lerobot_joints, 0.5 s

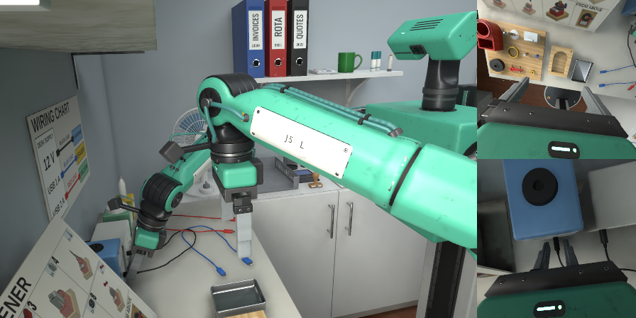R joints 99 7 -118 59 91 -55 56, 823 -37 46, 43 1 -90, -1 -100 -2, 27. L joints 104 39 -83 89 101 -106 53, 622 214 257, 0 0 -100, 0 -100 0, 110. Torso joints 604. Base. Camera 720 684 523, -21 -93 -29, -97 23 -3
{"right_j1.pos": 99.3, "right_j2.pos": 7.2, "right_j3.pos": -118.0, "right_j4.pos": 58.5, "right_j5.pos": 91.2, "right_j6.pos": -55.4, "right_j7.pos": 55.7, "right_grip.pos": 24, "left_j1.pos": 103.6, "left_j2.pos": 38.5, "left_j3.pos": -82.5, "left_j4.pos": 89.0, "left_j5.pos": 100.6, "left_j6.pos": -105.9, "left_j7.pos": 52.8, "left_grip.pos": 100, "t1.pos": 603.9, "forward.pos": 0.0, "left.pos": 0.0, "turn_left.pos": 0.0}

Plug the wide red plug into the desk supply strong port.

{"right_j1.pos": 103.6, "right_j2.pos": 10.5, "right_j3.pos": -117.8, "right_j4.pos": 67.8, "right_j5.pos": 90.4, "right_j6.pos": -56.8, "right_j7.pos": 60.0, "right_grip.pos": 24, "left_j1.pos": 103.6, "left_j2.pos": 38.5, "left_j3.pos": -82.5, "left_j4.pos": 89.0, "left_j5.pos": 100.6, "left_j6.pos": -105.9, "left_j7.pos": 52.8, "left_grip.pos": 100, "t1.pos": 603.6, "forward.pos": 0.2, "left.pos": 0.0, "turn_left.pos": 0.0}
